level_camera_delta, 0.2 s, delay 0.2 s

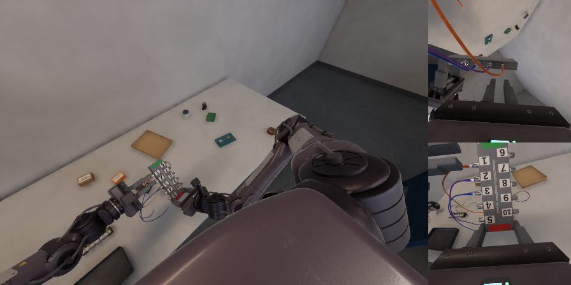R -142 669 250, -74 56 38, 57 21 80, 60. L -235 551 264, 57 21 80, -55 -63 55, 18. Camera 846, 0 78 63, 100 0 0

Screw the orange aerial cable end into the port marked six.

R500499500501500501490 L499504503500500500500
